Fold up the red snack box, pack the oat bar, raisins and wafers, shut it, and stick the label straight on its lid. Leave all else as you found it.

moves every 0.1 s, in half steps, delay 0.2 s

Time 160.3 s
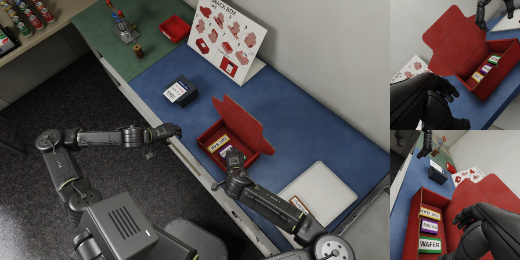C563 R505739329507598517494484598056t512505605i518573605m503574605r490574602l477575592e560690249 L448741359515598509415517450039t513486605i518434606m503434605r489434602l477432592e346702342

hold
hold
hold
hold
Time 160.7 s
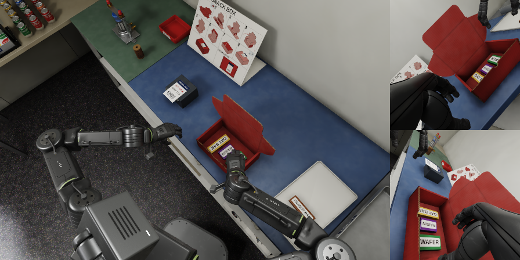C563 R505738328507598518498482598056t512505605i518573605m503574605r490574602l477575592e560690248 L448741359515598509415517450039t513486605i518434606m503434605r489434602l477432592e346702342

hold
hold
R500500496
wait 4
R498488498e500484502 L498488498e500490500
R498472498e500468502 L498472498e500474500
R498456498e500454502 L498456498e500460500
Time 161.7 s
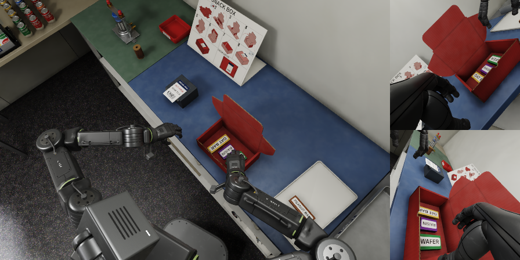C563 R505739327507598518498483598056t512505605i518573605m503574605r490574602l477575592e560690247 L448741359515598509415517450039t513486605i518434606m503434605r489434602l477432592e346702342

R500448498e500450502 L500448498e502452500
R500452498e500452502 L500452498e502452500
R500468498e500466502 L500468498e500466500
L500484498
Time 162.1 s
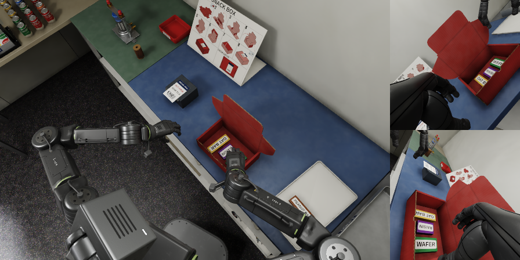C563 R505732327507598518498483598056t512505605i518573605m503574605r490574602l477575592e560684248 L448734359515598509415517450039t513486605i518434606m503434605r489434602l477432592e346697342

hold
R500496498
hold
hold
hold
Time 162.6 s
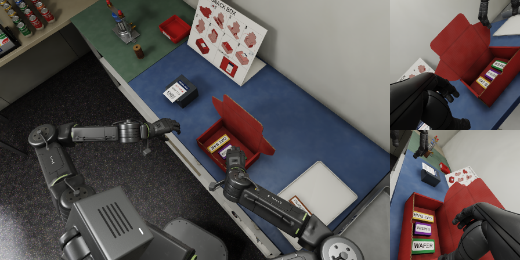C563 R505729327507598518498483598056t512505605i518573605m503574605r490574602l477575592e560680248 L448731359515598509415517450039t513486605i518434606m503434605r489434602l477432592e346692342

B500502499
B499510495
B498523489
B498536482
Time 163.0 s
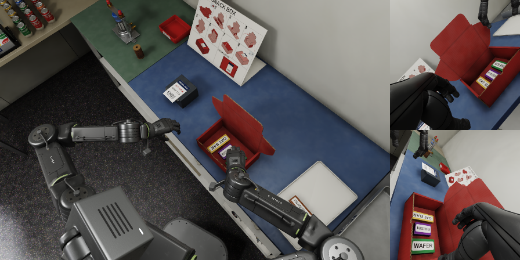C563 R505729327507598518498482598056t512505605i518573605m503574605r490574602l477575592e560680248 L448731359515599509415517450039t513486605i518434606m503434605r489434602l477432592e346692342

B498546476
B497553473
B497555472
B497552473
